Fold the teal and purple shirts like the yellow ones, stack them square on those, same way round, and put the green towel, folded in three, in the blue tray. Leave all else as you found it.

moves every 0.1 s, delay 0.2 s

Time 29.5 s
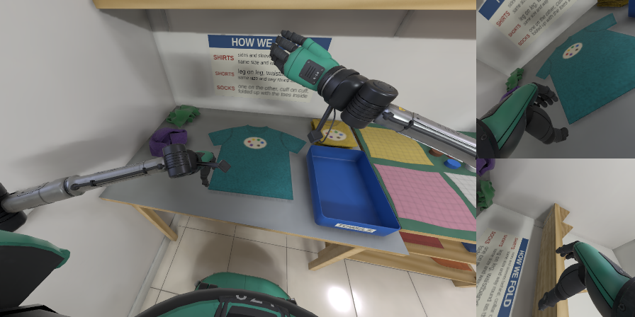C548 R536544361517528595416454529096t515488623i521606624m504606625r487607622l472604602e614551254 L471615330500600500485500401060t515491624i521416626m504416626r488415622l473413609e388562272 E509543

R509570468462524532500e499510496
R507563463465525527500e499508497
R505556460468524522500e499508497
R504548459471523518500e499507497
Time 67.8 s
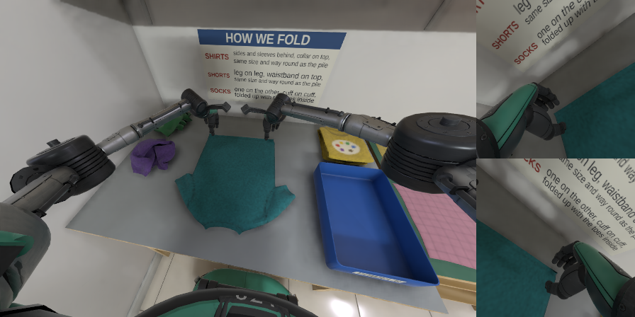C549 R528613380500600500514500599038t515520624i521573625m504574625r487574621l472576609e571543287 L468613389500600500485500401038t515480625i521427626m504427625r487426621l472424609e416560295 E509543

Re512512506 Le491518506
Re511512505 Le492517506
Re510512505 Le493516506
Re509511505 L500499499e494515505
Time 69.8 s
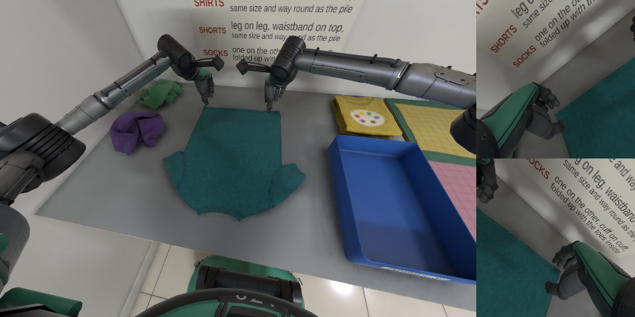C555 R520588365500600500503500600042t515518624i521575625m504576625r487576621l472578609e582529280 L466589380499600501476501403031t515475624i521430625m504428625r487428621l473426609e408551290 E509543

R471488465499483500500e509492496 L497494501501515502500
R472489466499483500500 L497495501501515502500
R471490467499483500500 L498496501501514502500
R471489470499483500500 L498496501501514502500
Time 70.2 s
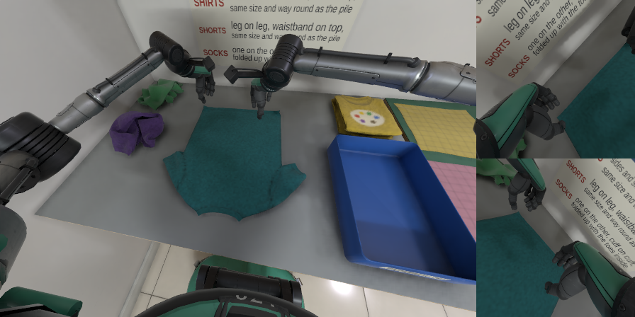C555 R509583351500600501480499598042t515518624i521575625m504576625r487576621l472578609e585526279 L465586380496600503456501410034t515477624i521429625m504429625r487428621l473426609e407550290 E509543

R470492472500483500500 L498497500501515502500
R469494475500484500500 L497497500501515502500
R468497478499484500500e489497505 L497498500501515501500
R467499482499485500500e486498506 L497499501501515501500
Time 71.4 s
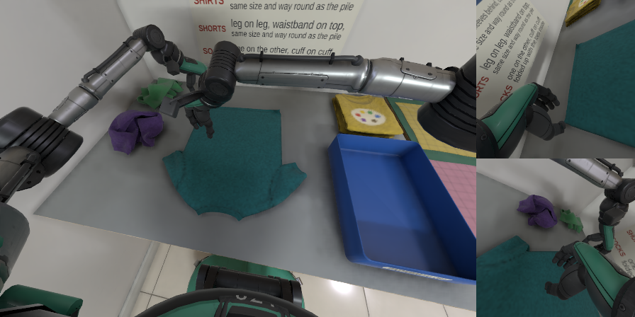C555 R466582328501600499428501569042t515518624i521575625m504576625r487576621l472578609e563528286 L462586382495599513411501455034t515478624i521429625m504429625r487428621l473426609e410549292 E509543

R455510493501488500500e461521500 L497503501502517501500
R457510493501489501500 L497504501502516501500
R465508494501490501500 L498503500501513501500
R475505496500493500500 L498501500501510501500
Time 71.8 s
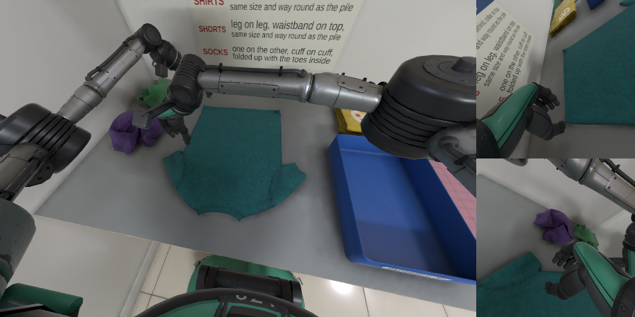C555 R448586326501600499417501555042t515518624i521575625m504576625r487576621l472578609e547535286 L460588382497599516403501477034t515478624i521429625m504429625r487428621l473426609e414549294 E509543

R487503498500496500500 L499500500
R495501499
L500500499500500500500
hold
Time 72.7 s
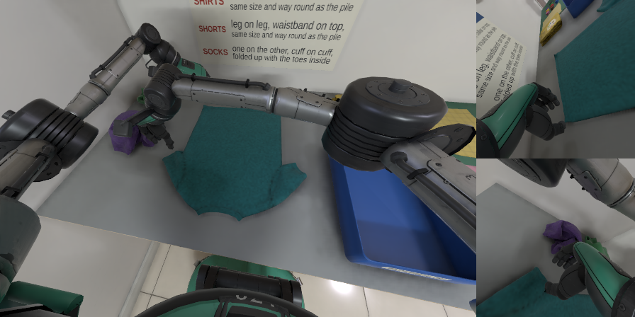C555 R439589324500600499412500548042t515518624i521575625m504576625r487576621l472578609e541537285 L460589382498598518401500489034t515478624i521429625m504429625r487428621l473426609e416548295 E509543

R501513493 L503515501
R502514493 L503517501
R501514494 L502516501
R501515495 L502515500
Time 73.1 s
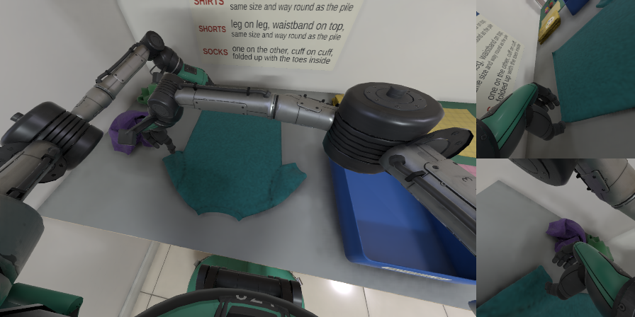C555 R440593322500600500412500548042t515518624i521575625m504576625r487576621l472578609e542539285 L461595383498598517401500489034t515478624i521429625m504429625r487428621l473426609e417550295 E509543

R500516496e501516497 L501515500
R501516498e501517497 L501514500
R501516499 L501513500
R501513499 L501510499
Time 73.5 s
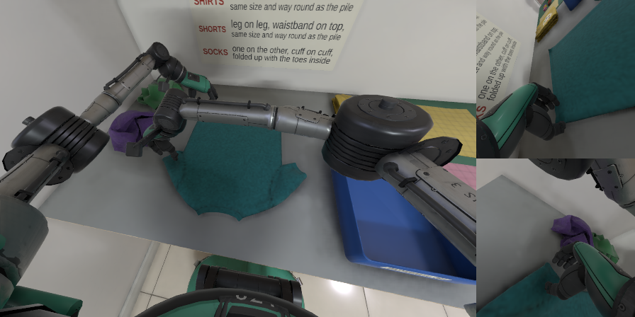C555 R440600320500600499412500548042t515518624i521575625m504576625r487576621l472578609e542544284 L461601383498598518401500489034t515478624i521429625m504429625r487428621l473426609e419552295 E509543

R500510499 L500507500
hold
L500504500
R500504500
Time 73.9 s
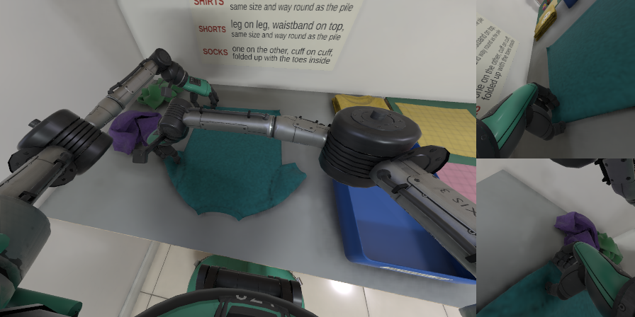C555 R440603320500600500412500548042t514518624i521575625m504576625r487576621l472578609e542546284 L461603383499598518401501488033t515478624i521430625m504429625r487428621l473426609e419553295 E509543

L499504500i501498501
Rt502500500
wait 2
R500503500t501504501i500496501m500495500r500496500l500494500 Lt500496500i500504500m500505500r500505500l500505500
L499503500
Ri500495500m500495500r500496500l500494500 Li500504500m500505500r500505500l500505500
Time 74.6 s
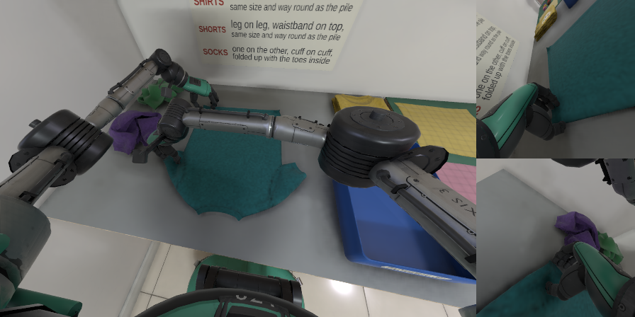C555 R440603320501600500412501548041t514519624i521575625m504576625r487576621l472578609e542546284 L461603383499598518401501488033t515477624i521430625m504429625r487428621l473426609e419553295 E509543

Rt501506500i500492500m500495500r500496500l500495500 Lt500497500i500505500m500505500r500505500l500505500
Rt501507500m500495500r500496500l500495500 Lt500497500m500505500r500505500l500505500
Ri500493500m500495500r500496500l501495500 Li500505500m500505500r500505500l500505500
Rt501508499i500492499m500494499r500496500l501495500 Lt500497500i500505500m500505500r500505500l500505500
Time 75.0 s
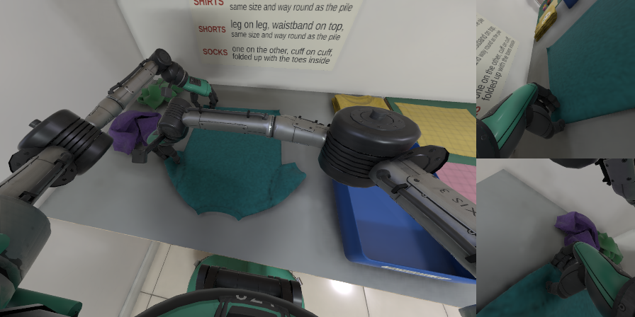C555 R440603320501600499412501548032t514521625i521567626m504569626r487570621l472570609e542546284 L461603383499598518401501488023t515473624i521434625m504436625r487435622l473433609e419553295 E509543

Rt501508499i500493499m500494499r500496500l500495500 Lt500497500i500505500m500505500r500505500l500505500
Ri500494500m500495500r500496500l500496500 Lt500496500i501505500m500505500r500505500l500505500
Rt501506500i500495500m500496500r500496500l500496500 Lt500496500i501506500m500505500r500505500l500505500
Rt501506500i500495500m500496500r500496500l500495500 Lt499496500i500506500m500505500r500505500l500505500
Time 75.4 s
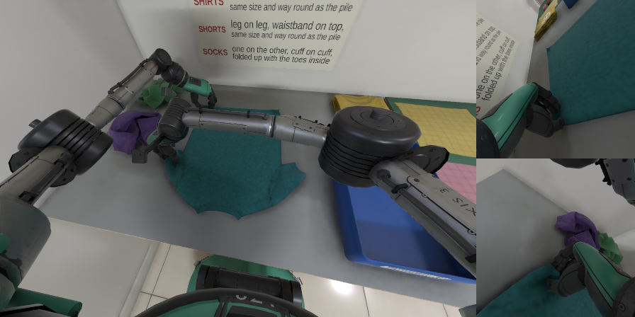C555 R440603320501600500412501548019t514526625i521559625m504562625r487565621l472563609e542546284 L461603383499598518401501488015t516470624i520439626m504442625r487441622l473439609e419553295 E509543

Rt501506500i500494500m500495500r500496500 Lt499496500i500506500m500505500r500505500l500505500
Rt501507500i500495500r500496500l500495500 Lt500496501i500506500m500505500r500505500l500505500
Rt501507500i500494499m500496500r500496500l500495500 Lt500496500i500507499m500505500r500505500l500505500
Rt501503499i500494498m500495500r500496500l500495500 Lt500495500i500507499m500505500r500505500l500505500
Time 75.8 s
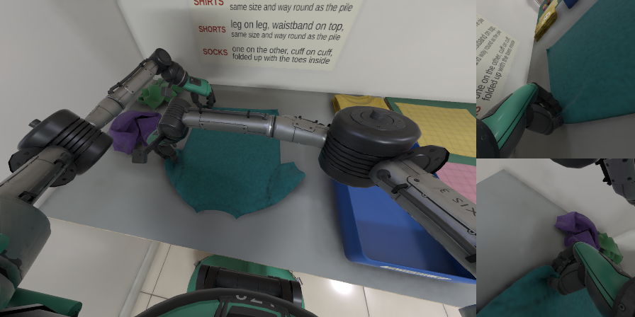C555 R440603320500600500412501548009t514530625i521553626m504556625r487560621l472558609e542546284 L461603383499598518401501488004t515465624i521445626m504448626r487447622l472445609e419553295 E509543

Rm500495500r500496500l500495500 Lt500493499i500506498
Rt501501499m500495500r500496500l500495500 Li500502499
Rm500495500r500496500 Lt501491497i499505498m500504498
Rt502509498m500499499r500492500 Lt502479492i498512496m501507496
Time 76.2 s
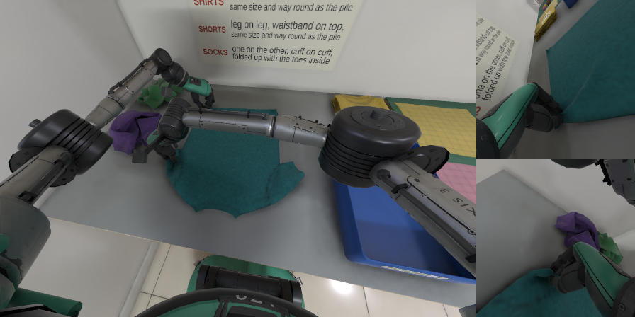C555 R440603320500600500412500548003t514532625i521548625m504551625r487555621l472552609e542546284 L461603383499598518401501488000t515464625i521449626m504451627r487453622l472451609e419553295 E509543

Rt503522493i499492496m500497497 Lt504468485i498519492m501510494
Rt504533487i498485493m501494495 Lt504465483i498520491m501511494
Rt504533485i498483492m501492496
hold
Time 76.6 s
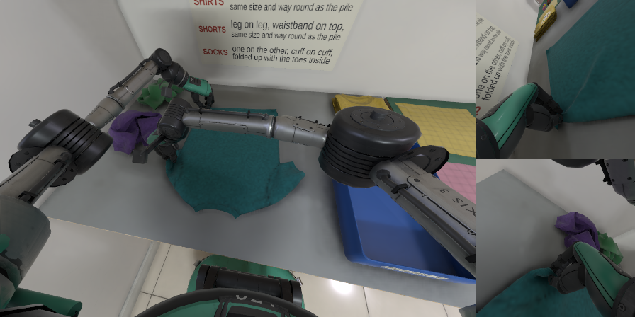C555 R440603320500600500412500548000t514534624i521549625m504550625r487548621l472549609e542546284 L461603383499598518401501488000t515463625i520449626m504453626r487453622l473451609e419553295 E509543

Rt504532485 L499504500
Ri498481491m500491495
R500502501
Rm501490495
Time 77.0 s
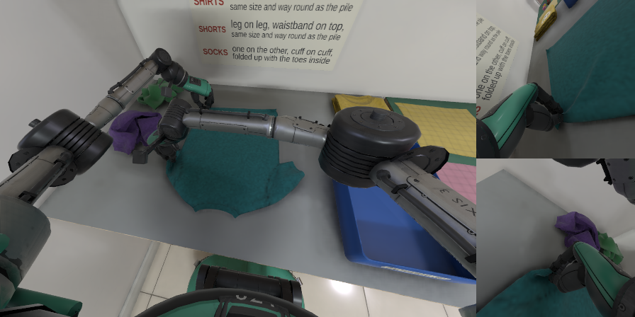C555 R440603320500600500412500548000t514536624i521549625m504550625r487547621l472549609e542546284 L461603383498598518401501488000t516462625i522450626m507452626r487453622l473451609e419553295 E509543

Rt505532485
hold
hold
hold
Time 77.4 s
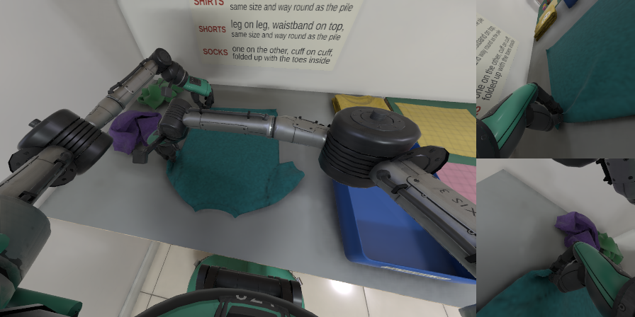C555 R440603320500600500412500548000t514536624i520549625m506549625r487547621l472549609e542546284 L461603383498598518401501488000t516462625i522450626m507452626r487453622l473451609e419553295 E509543

R501498500500499500500 L499501500
R503493500500498500500 L500498500500501500500
R505486500500497500500 L501493500500502500500
R506480499500496500500 L502487499500502500500e498492502
R507478498500495500500 L503485499500502500500
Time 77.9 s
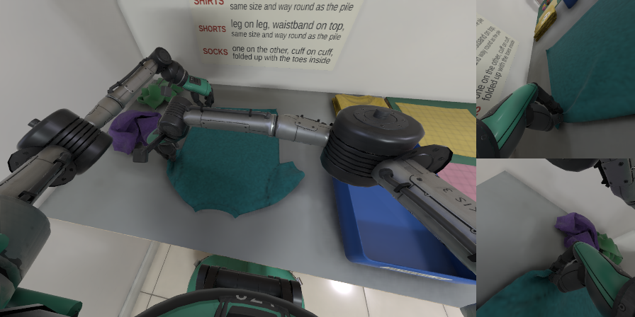C555 R441601320500600500411500546000t514536624i520549625m506549625r487547621l472549609e544545284 L462602383499598518401501490000t516462625i522450626m507452626r487453622l473451609e419553295 E509543

R509480498500494500500 L503487498500502501500
R511484498500494500500 L505490499500502500500
R514486499500495500500 L507491499
R516489498499495500500 L508493499500502500500
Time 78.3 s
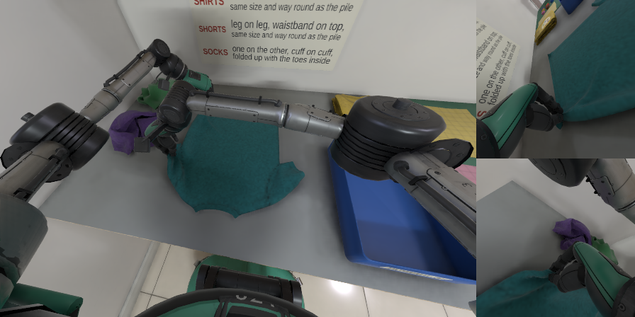C555 R444593319500600500408500539000t514536624i520549625m506549625r487547621l472549609e548543285 L463597383499598518400500492000t516462625i522450626m507452626r487453622l473451609e419550296 E509543

R519490497500494500500 L509493498
R520490496500494500500 L510494498500502500500
R522491496500495500500e521495500 L511494498
R522491497499495500500 L511494498500502500500
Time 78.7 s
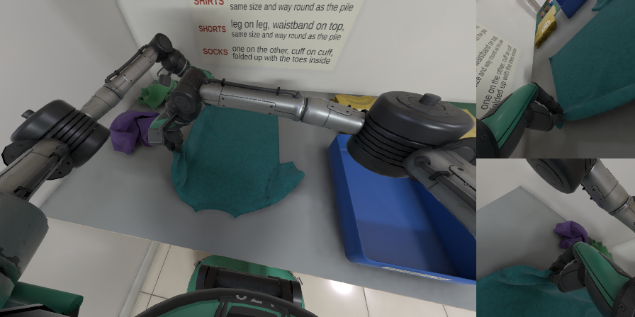C555 R452589318500600500405500531000t514536624i520549625m506549625r487547621l472549609e555542285 L466594382499598518400500495000t516462625i522450626m507452626r487453622l473451609e420549296 E509543

R522491497499495500500 L510494498
R517492497500495500500 L508496498
R512494498 L506497499500501500500
R506497498500498499500
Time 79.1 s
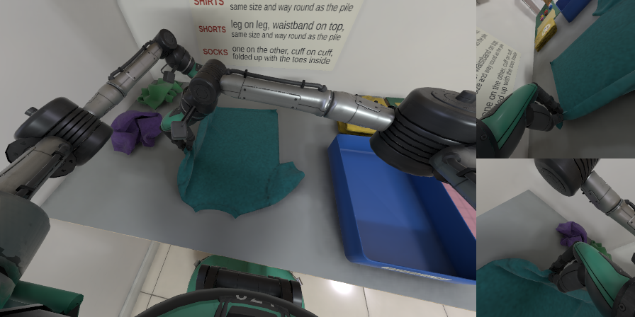C555 R460585317499600500403499525000t514536624i520549625m506549625r487547621l472549609e563541285 L470592382499598518400500496000t516462625i522450626m507452626r487453622l473451609e422549297 E509543

R503499499499499499500
hold
hold
hold
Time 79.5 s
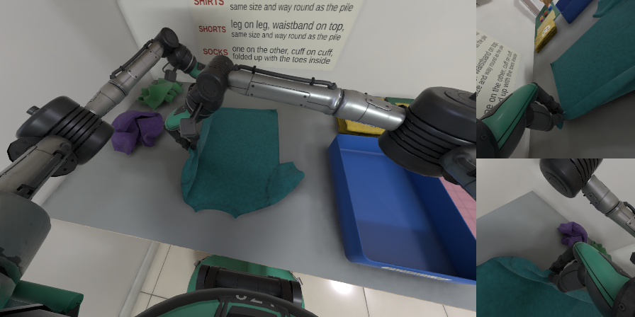C555 R462584317500600500403500523000t514536624i520549625m506549625r487547621l472549609e565541285 L471592382500598518400500497000t516462625i522450626m507452626r487453622l473451609e422549297 E509543

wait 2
R503501500500499500500 L502500499
R508502499 L504501499
R514504498500497500500 L507502499
R518505497500496500500 L509502498
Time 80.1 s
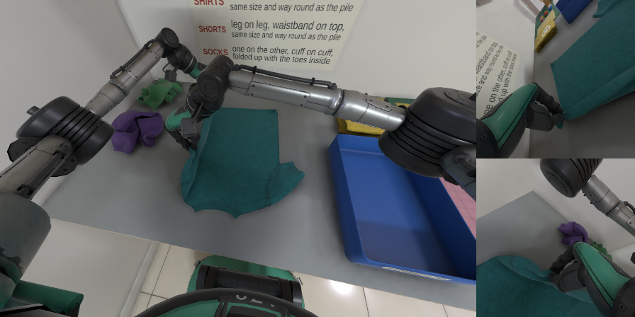C555 R463585317500600499403500522000t514536624i520549625m506549625r487547621l472549609e566541284 L472592381500598518400500497000t516462625i522450626m507452626r487453622l473451609e422549297 E509543

R520506497500496500500 L510502498
R520506497500496500500 L510502498
R519506497500496500500 L510503498
R518507497500496500500 L510503498
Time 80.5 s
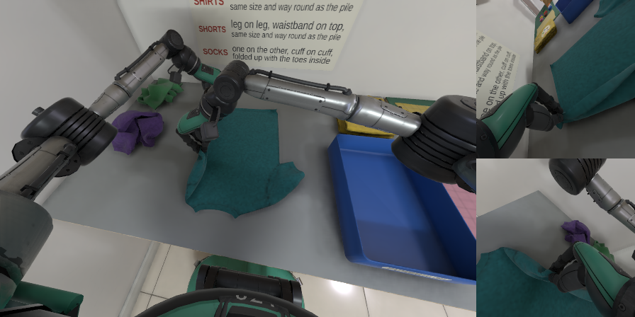C555 R470587315500600500401500517000t514536624i520549625m506549625r487547621l472549609e573543282 L475593381500598518400500497000t516462625i522450626m507452626r487453622l473451609e424549297 E509543

R516508497500496500500e514502495 L509504499
R515509498500496500500 L509504499
R514511498500496500500 L508507499
R513514498499497500500 L508508498
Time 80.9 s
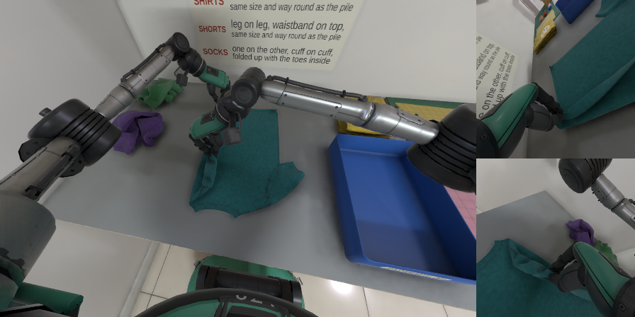C555 R477590314500600500401500512000t514536624i520549625m506549625r487547621l472549609e578544280 L479594380500598518400500497000t516462625i522450626m507452626r487453622l473451609e425550298 E509543

R511517498499497499500 L507510499
R510517498 L507510499
R509514498500498500500 L505510499
R507510499 L504507499
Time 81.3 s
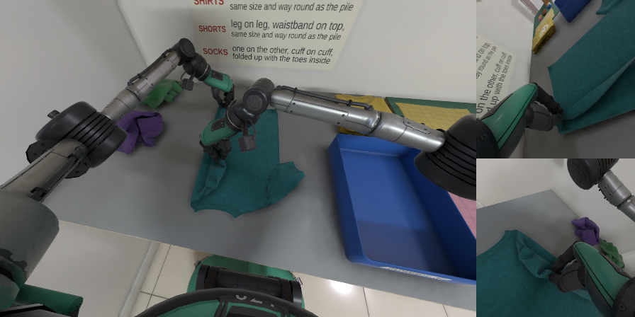C555 R482596314500600499400500508000t514536624i520549625m506549625r487547621l472549609e581548278 L482598380500598518400500497000t516462625i522450626m507452626r487453622l473451609e427552298 E509543

R503505499500499500500 L503503499
hold
hold
R500500500
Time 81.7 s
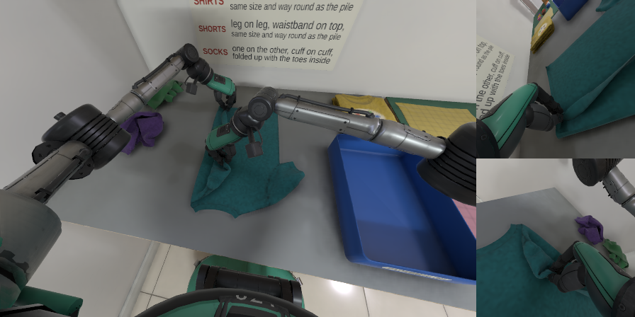C555 R484599313500600499400500506000t514536624i520549625m506549625r487547621l472549609e583549277 L484600380500598518400500497000t516462625i522450626m507452626r487453622l473451609e428553297 E509543

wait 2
R496502500 L496501500
R493503501 L493502501
R493503500 L494502501
hold
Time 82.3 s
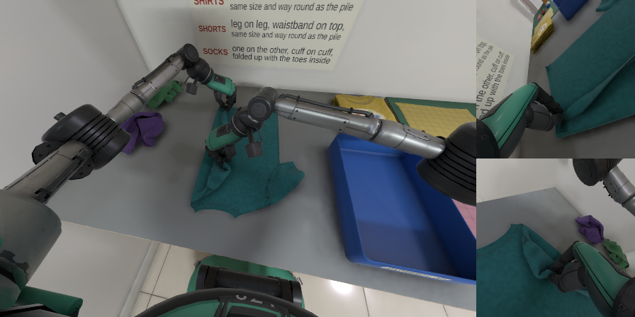C555 R483600314500600499400500506000t514536624i520549625m506549625r487547621l472549609e581550277 L483600380500598518400500497000t516462625i522450626m507452626r487453622l473451609e427553297 E509543

R500500500
hold
hold
hold
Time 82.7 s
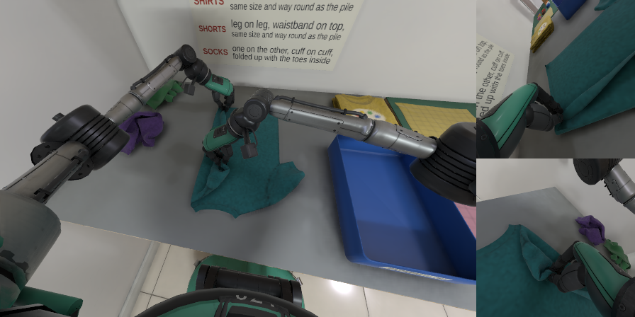C555 R481600314500600499400500506000t514536624i520549625m506549625r487547621l472549609e581550278 L482601380500598518400500497000t516462625i522450626m507452626r487453622l473451609e427553297 E509543

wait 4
Rt504531486 Lt503466483i497518491m498510494
Rt503521491i500491496m498498498r500507501l499506501 Lt502477490i498508496m497502497r500493501l498494501
Rt501501498i501511501m499514500r499517501l498516502 Lt500501498i499490500m498487500r498479502l498484501
Rt501486500i500521500m499520501r498525500l499521501 Lt499518500i500481500m499477500r498472502l499477501
Rt500480501i499520500m500518500r500519500l501520499 Lt499522500i499478499m499479500r500482500l501478499
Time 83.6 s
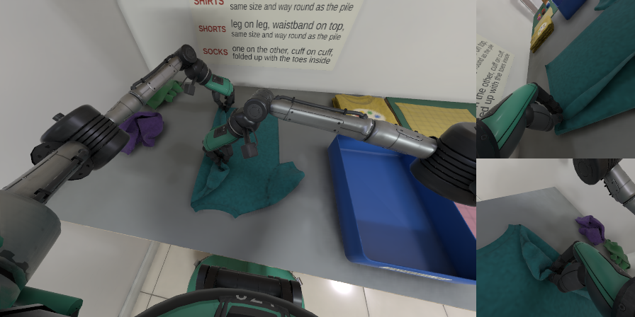C555 R482600314500600499400500506000t515538623i522552626m504552625r487554622l471555610e581550278 L482601380500598518400500497000t516460624i521447626m505449625r487446623l471445610e427553297 E509543

Ri499517499m499514500 Lm499488499r502493498
Rt500492501i500508500r502504500l502506499 Lt500507500i500493500m499493500r502497498
Rt500499501i500503500 Lm500496500
Rt500501500m500501500
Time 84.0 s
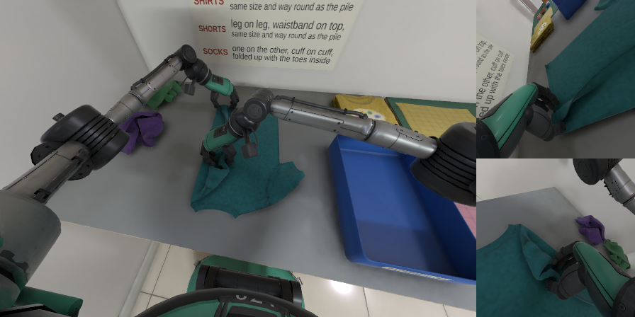C555 R482600314500600499400500506038t515519624i521573625m504573625r487572622l472575609e581550278 L482601380500598518400500497039t515481624i521426625m504428625r487428622l472424609e427553297 E509543

Ri500499500
hold
R503498499 L503498499500499500500
R507496499500501500500 L507497499
R511493498501503500500 L512495498500497500500
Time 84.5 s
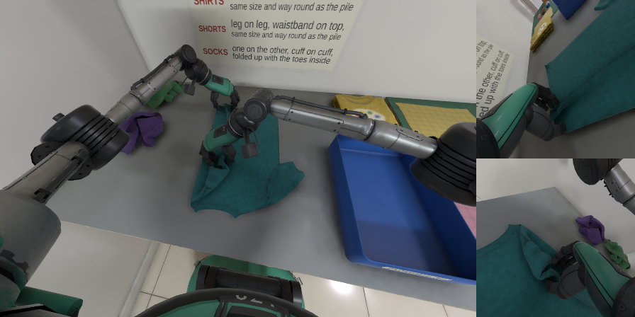C555 R482600314500600499400500506038t515520624i521573626m504574625r488573622l473575609e581550277 L482601380500598518400500497041t515481624i521426626m504425625r488425622l472423609e427553297 E509543

R513490498500504500500 L514492498500496500500
R513488498500504500500 L512490497500496500500e497496501
R511487499500504500500 L509488497500496500500
R510486499500504500500e511490496 L507487496500496500500
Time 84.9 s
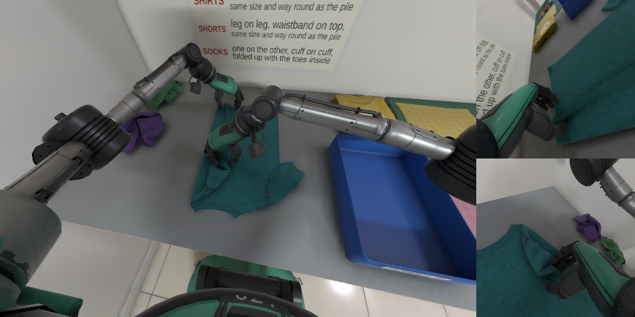C555 R487597313500600500401500511038t515520624i521573626m504574625r488573622l473575609e586548276 L487598379499598518400500492041t515481624i521426626m504425625r488425622l472423609e428552297 E509543

R510484500500504500500 L507486496500496500500
R511483501500504500500 L506485496500496500500
R510484501500504500500 L505485496500495500500
R510484501500504500500 L504484496500495500500
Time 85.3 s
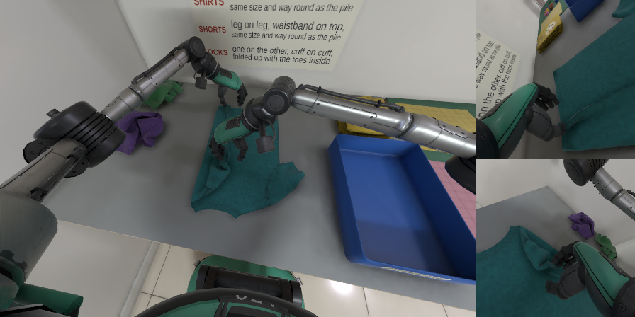C555 R491591313500600500401500517038t515520624i521573626m504574625r488573622l473575609e590545274 L490593378498598517401500487041t515481624i521426626m504425625r488425622l472423609e426551298 E509543

R509484501500504500500 L505485496500496500500
R508486501500504500500 L504488496500497500500
R506490500 L503491497500498500500
R503495500
